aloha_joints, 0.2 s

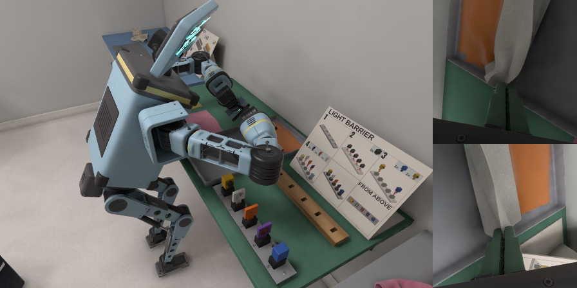R joints 122 60 -98 130 -128 75 -14, 515 -250 80, 57 -1 -82, 82 1 57, 2. L joints 123 8 -97 106 -125 90 12, 513 -39 82, 58 1 -81, -81 -1 -58, 2. Torso joints 351. Base. Camera -126 -992 830, 35 70 -62, 89 -45 0
[2.141, 0.132, -1.692, 1.854, -2.190, 1.566, 0.206, 0.02, 2.132, 1.048, -1.703, 2.275, -2.231, 1.310, -0.237, 0.02, 0.351, 0.000, 0.000, 0.000]

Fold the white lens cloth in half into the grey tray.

[2.122, 0.124, -1.701, 1.880, -2.192, 1.581, 0.237, 0.01, 2.108, 1.066, -1.711, 2.317, -2.254, 1.318, -0.210, 0.00, 0.351, 0.000, 0.000, 0.000]
